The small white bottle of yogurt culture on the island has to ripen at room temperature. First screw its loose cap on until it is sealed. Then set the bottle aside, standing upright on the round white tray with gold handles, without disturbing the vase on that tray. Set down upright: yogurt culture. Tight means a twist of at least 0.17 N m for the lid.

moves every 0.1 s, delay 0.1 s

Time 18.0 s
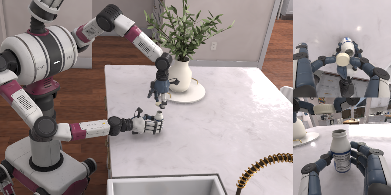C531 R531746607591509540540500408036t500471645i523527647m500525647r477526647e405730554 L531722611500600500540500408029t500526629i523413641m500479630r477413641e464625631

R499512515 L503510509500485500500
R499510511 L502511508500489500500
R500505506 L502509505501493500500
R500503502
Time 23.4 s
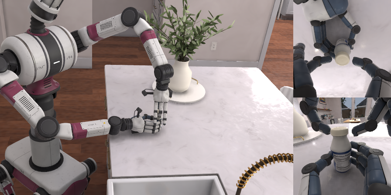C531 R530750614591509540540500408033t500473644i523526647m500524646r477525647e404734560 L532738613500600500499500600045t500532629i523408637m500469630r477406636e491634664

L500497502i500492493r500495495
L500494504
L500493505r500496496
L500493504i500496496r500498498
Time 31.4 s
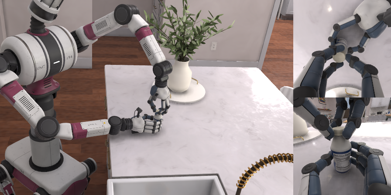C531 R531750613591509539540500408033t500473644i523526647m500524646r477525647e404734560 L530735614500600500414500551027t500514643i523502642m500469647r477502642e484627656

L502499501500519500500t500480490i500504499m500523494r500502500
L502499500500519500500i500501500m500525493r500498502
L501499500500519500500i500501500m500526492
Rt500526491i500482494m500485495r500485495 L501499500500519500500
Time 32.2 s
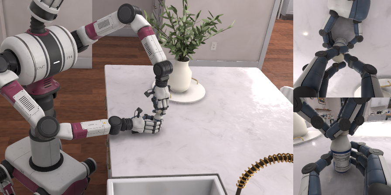C531 R531750613592509539539501408033t500472645i523526647m500523646r477524646e405734560 L531734615500600500450500587026t500513643i523505641m500468647r477505642e487628661

L501499499500519500500t500480490m500527492r500496503
L502499499500519500500
L501499500500515500500
L501500499500510500500
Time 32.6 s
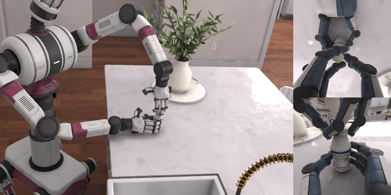C531 R531750613592509539539501408033t500472645i523525646m500523646r477523646e404734560 L531734615500600499476501597026t500513643i523505641m500468647r477504643e489630665

R500500500500500500500 L500500500500496500500
hold
Rt500528489i500484495m500487496r500487496
L500500499i500501500m500529491r500499501
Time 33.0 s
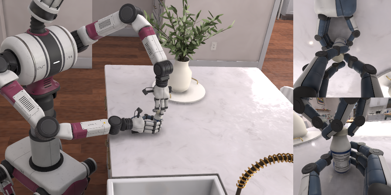C531 R531750613592509538538501408033t500472645i523525646m500523646r477523646e404734560 L531735615500600499473501596026t500512643i523505641m500468647r477503643e488630664

hold
L500500500500502500500
L500500500500506500500
L501500500501509500500
L501500500501510500500i500501499m500528491r500497501
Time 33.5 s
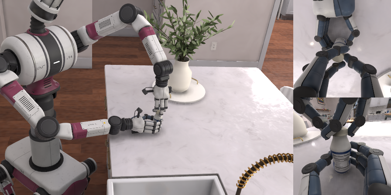C531 R531750613592509538538501408033t500472645i523525646m500523646r477523646e404734560 L531735615501600499478501597026t500512643i523506641m500468647r477504643e488630665

L500500500500509500500
R500500500500500500500 L500500500500497500500
hold
Lt500482491r500497502
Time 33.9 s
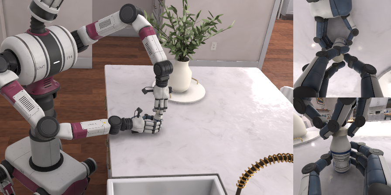C531 R531750613592509538538502407033t500472645i523525646m500523646r477523646e404734560 L531735615501600499479501598026t500512643i523507640m500468647r477503644e489630665

hold
hold
L500500500500504500500r500499500
L500500500500508500500
Rr500488497 L500500500500510500500
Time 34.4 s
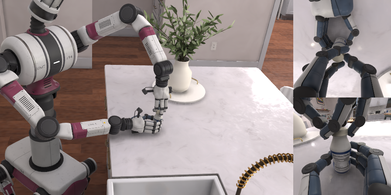C531 R531750613592509538538502407033t500472645i523525646m500523646r477523646e404734560 L531735615501600499481501598026t500512643i523507640m500468647r477502644e489630665

L501500500501510500500
R500500500500500500500 L500500500500499500500m500529490r500498502
Li500499501m500528491r500507496
Li500500501r500506496
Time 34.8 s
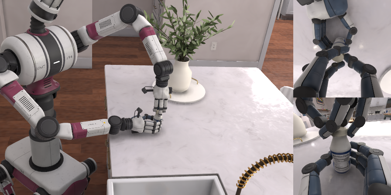C531 R531750613592509537537502407033t500472645i523525646m500522645r477523646e404734560 L531735615501600499489501599027t500512643i523507640m500468647r477501644e489630666

hold
Lt500483492i500501500m500526492r500502499
Lt500485493m500522494
Lt500494498m500510498
Lt500501500i500499500m500499500r500499500
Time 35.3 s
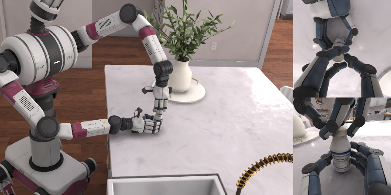C531 R531750613592509537537502407033t500472645i523525646m500523646r477523646e404734561 L531735615501600499486501599027t500512643i523507641m500467647r477508641e489630666

Lt500502500i500497500m500498500r500497500
Lt500503500i500496501m500498500r500495501
Lt500504500i500495501m500497500r500495501
Lt500512501i500479504m500490500r500479504
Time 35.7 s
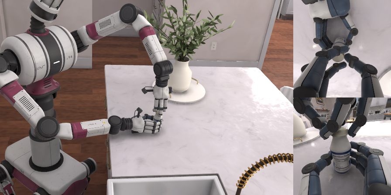C531 R531750613592509537537502407033t500472645i523525646m500523646r477524646e404734560 L531734615501600499487501599033t500515643i523505641m500465647r477504641e489630666

Lt500521501i500460504m500483500r500473504
Lt500527501i500448502m500477499r500455504
Li500452500m500484499r500456502
Lt500514500i500465497m500493499r500465500
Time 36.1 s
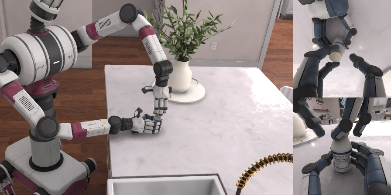C531 R531750613592509538538502407033t500473645i523526646m500523646r477524646e404734560 L531734616501600499487501599064t500531645i523475645m500450647r477481645e489630666

Li500493501m500501500r500489500
Li500507502m500505500r500501500
Li500511503m500506500r500506501
Lm500507500
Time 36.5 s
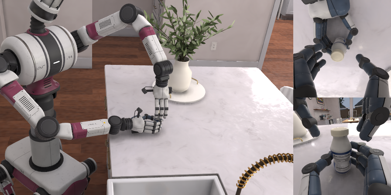C531 R531750613592509538538502407033t500473645i523526646m500523646r477525646e404734560 L531735615501600499487501599083t500544645i523449645m500444646r477452646e489630666

L500500500500495500500m500507500
L500500499500488500500m500507500
L500500499501480501500m500506500
L500500498501474501500
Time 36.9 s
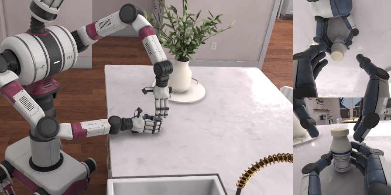C531 R531750613592509538538502407033t500473645i523526646m500523646r477524646e404734560 L531735615501600499475501597075t500545645i523456647m500453646r477456647e488630663

L501500498501468501500
L501500498500464500500
L500500499500462500500
L500500499500462500500
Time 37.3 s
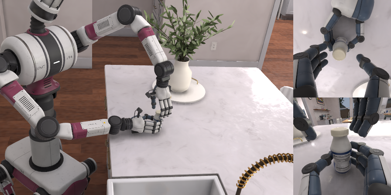C531 R531750613592509538538502407033t500473645i523526646m500523646r477524646e404734560 L532735615500600500439500579072t500545645i523456647m500456646r477456647e486629659

L500500499500462500500
L500500499500463500500
L500500500498464500500
L500500500496465500500
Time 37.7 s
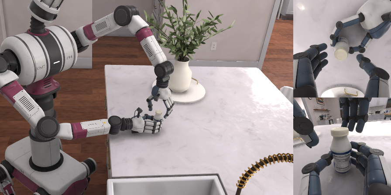C531 R531750613592509538538502407033t500473645i523526646m500523646r477524646e404734560 L531735614500600500404500529072t500545645i523456647m500456646r477456647e482627652

L500501501493466500500
L500501501491468499500
L499502501489470498500
L499502501488472496500
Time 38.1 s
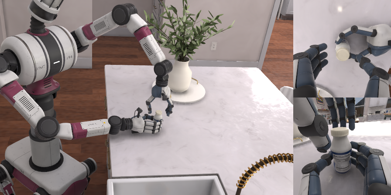C531 R531750613592509538538502407033t500473645i523526646m500523646r477524646e404734560 L532735614502600491401501486072t500545645i523456647m500456646r477456647e480625652

L499503501488475495500
L499503502488477494500
L499502501492485495500
L499501501497494497500
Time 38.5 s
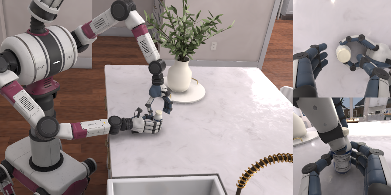C531 R531750613592509538538502407033t500473645i523526646m500523646r477524646e404734560 L531736614514596477413501450072t500545645i523456647m500456646r477456647e479621657

hold
L500500500500500500500
hold
Rt500517495i500490498m500492498r500491498
Rt500503500i500498500m500499500r500498500
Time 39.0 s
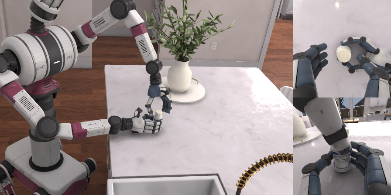C531 R531750613592509538538502407033t500473645i523526646m500523646r477525646e404734560 L531736615518595475416502445072t500545645i523456647m500456646r477456647e478620657

Rt500499500i500501500m500501500r500501500
Rt500498500i500502500m500502500r500502500
Rt500497500i500503500m500503500r500503500
Rt500494500i500506500m500507500r500507500
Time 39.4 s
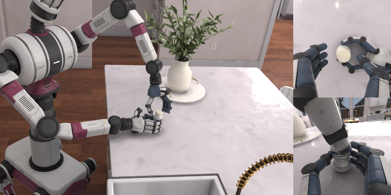C531 R531750613592509538538502407037t500471645i523527646m500525646r477526647e404734560 L531736614518595475416502445072t500545645i523456647m500456646r477456647e478620657

Rt500485499i500514500m500515500r500515500
Rt500486500i500513500m500515500r500514500
Rt500490500
hold
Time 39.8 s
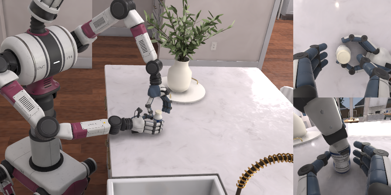C531 R531750613592509538538502407060t500460645i523538647m500537646r477538647e404734560 L531736614518595475416502445072t500545645i523456647m500456646r477456647e478620657

Ri500502500
hold
Rr500501500 L500501500499499500500
L500501500497495499500
R497499499 L500502500495490497500
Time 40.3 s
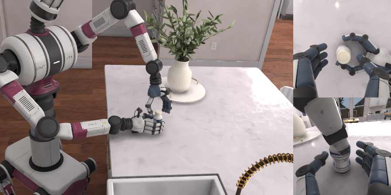C531 R531750613592509538538502407069t500456645i523542647m500542646r477542647e404734560 L531737614519595474417501444072t500545645i523456647m500456646r477456647e478620658

R488498495 L499502500493486495500
R478497490 L498503500492483493500
R467495486 L498504500492481491500
R461492482 L498505499493480490500
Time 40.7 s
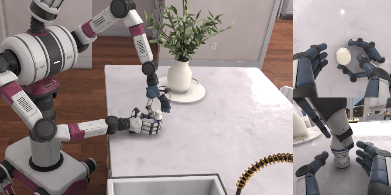C531 R524749610592509537537502407069t500456645i523543647m500542646r477543647e398735551 L531738614532590470431501428072t500545645i523456647m500456646r477456647e477619658

R459487476 L498505499493480489500
R460483471 L498505500493480488500e497505483
R463482470 L498506500492482488500e499508482
R468482472 L498507499492485487500e503513483
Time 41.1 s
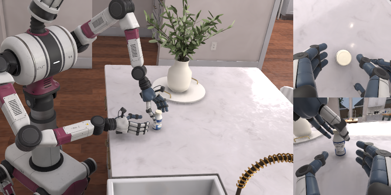C531 R507744600592509537537502407069t500456645i523543647m500542646r477543647e385731533 L531739614554580474455501411072t500545645i523456647m500456646r477456647e476621652

R474484476 L499508500493489484500e509519485
R480487481 L500509500494492483500
R485490485 L499509500494494482500
R489494490 L499509500494496482500
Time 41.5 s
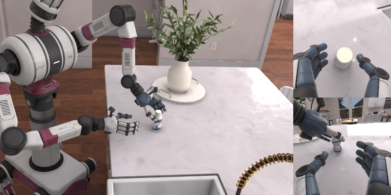C531 R497738590592509537537502407069t500456645i523543647m500542646r477543647e377726523 L531742614574563476469500405072t500545645i523456647m500456646r477456647e480630645

R495497495 L499510500495499481500
R499499499 L500510501495500481500
L500510501494500482500
L499510500494500482500
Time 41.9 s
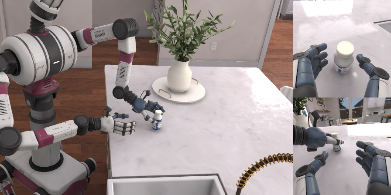C531 R495736589592509538538502407069t500456645i523543647m500542646r477543647e375725522 L531745614586543474471501404072t500545645i523456647m500456646r477456647e484641638

L499510500495500484500
L500509500496500486500
L501507500497500488500
L500505500497500490500
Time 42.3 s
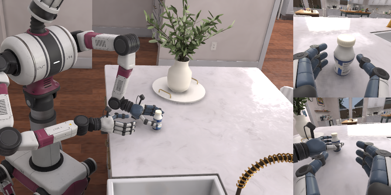C531 R495737588592509538538502407069t500456645i523543647m500542646r477543647e375726522 L531749614594521472471500404072t500545645i523456647m500456646r477456647e486657632

L499504500498500493500
L499503500499500495500
hold
hold
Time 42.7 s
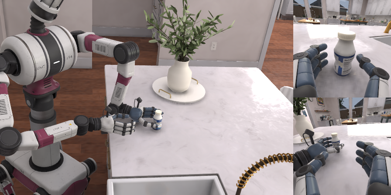C531 R495736589592509538538502407069t500456645i523543647m500542646r477543647e375726522 L531750614595509471471500404072t500545645i523456647m500456646r477456647e486666629

L498500500t500498500i500503500m500503500r500502500
L495500500t500495500i500505500m500505500r500505500
Li500505500m500505500
Lt500495500i500505500m500505500r500505500
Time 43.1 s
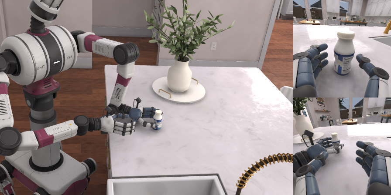C531 R495736589592509538538502407069t500456645i523543647m500542646r477543647e375726522 L529750614595509471471500404067t500543645i523459647m500459646r477459647e486666629

Lt500495500i500505500m500505500r500505500
Lt500495500i500505500m500505500r500505500
Lt500495500i500505500m500505500r500505500
Lt500495500i500505500m500505500r500505500
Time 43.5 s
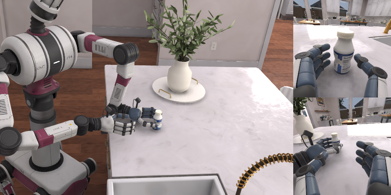C531 R495737589592509538538502407069t500456645i523543647m500542646r477543647e375726522 L529750614595509471471500404056t500538645i523464647m500464646r477464647e486666629

Lt500495500i500505500m500505500r500505500
Lt500495500i500505500m500505500r500505500
Lt500495500i500505500m500505500r500505500
Lt500495500i500505500m500505500r500505500
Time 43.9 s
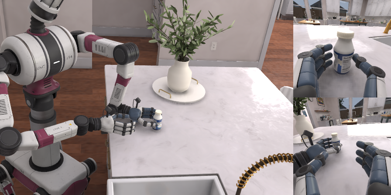C531 R495737589592509538538502407069t500456645i523543647m500542646r477543647e375726522 L529750614595509471471500404047t500534645i523469647m500469646r477469647e486666629

Lt500495500i500505500m500505500r500505500
L500500501t500499500i500505500m500505500r500505500
L500495508t500501500i500501500m500505500r500505500
L500490516500499500500m500505500r500501500e501490503
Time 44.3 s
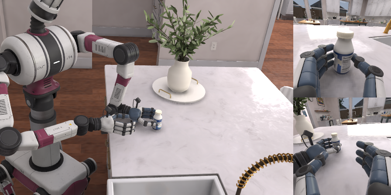C531 R495737589592509538538502407069t500456645i523543647m500542646r477543647e375726522 L529750615595509471471500404038t500530645i523473647m500475646r477474647e486666629

L500485526499497500500i500499500m500505500r500499500
L499483535499496499500t500495499i500503499m500501500r500502499
L497486543500496499500t500487496i500507498m500504498r500507498
L495491549500495500500t500480494i500510497m500508497r500511497
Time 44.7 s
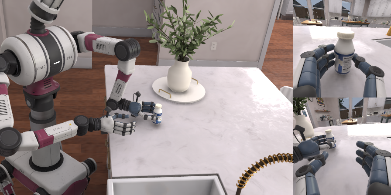C531 R495737588592509538538502407069t500456645i523543647m500542646r477543647e375726522 L529744627596509475475500403037t500531645i523474647m500477647r477476647e488661634

L494494550500495500500t500479494i500510498m500510497
L494495550500495499500t500481494
L494496551500495499500r500510497e512509518
L494497551500494500500i500511497e511511519
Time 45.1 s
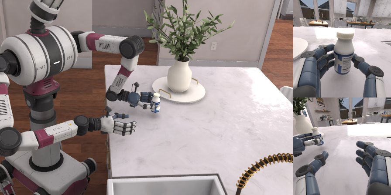C531 R495737588592509538538502407069t500456645i523543647m500542646r477543647e375726522 L527741648598509481481500402034t500529644i523475647m500477646r477477646e494663643

L494496551500494500500e511510520
L494497551500494500500e505515507
L494496551500495500500e496523488
L493495551500495499500e493530479
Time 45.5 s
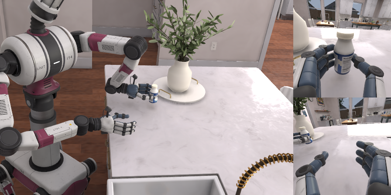C531 R495736589592509538538502407069t500456645i523543647m500542646r477543647e375725522 L524740670599509489489500401034t500529644i523475646m500477646r477477646e496669645

L493495550500494499500e492537482
R500500500 L494496551500494499500e495539490
L494496551500494499500e496541497
L494496551500494499500e498541505
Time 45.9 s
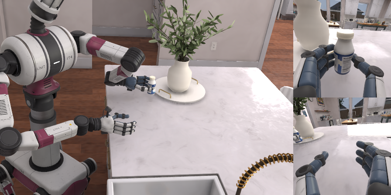C531 R495737589592509538538502407069t500456645i523543647m500542646r477543647e375726522 L522738689599509494494500400034t500529644i523475646m500477646r477477646e494681641

L494496551500494500500e499539512
L495496550500494500500e501535518
L500498546500494499500e505525523
L507500539500495499500e507513524
